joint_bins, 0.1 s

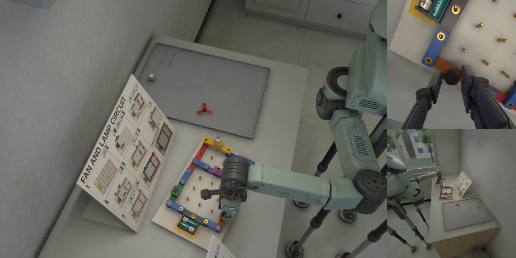R joints -109 99 83 102 79 95 -12, 493 419 70, 0 0 -100, 31 -95 0, 30. Torso joints 577. Base. Camera 485 939 1227, 14 -56 -82, -96 -28 3

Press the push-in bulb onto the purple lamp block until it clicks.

129 132 124 127 123 131 128 65 128 128 128 128
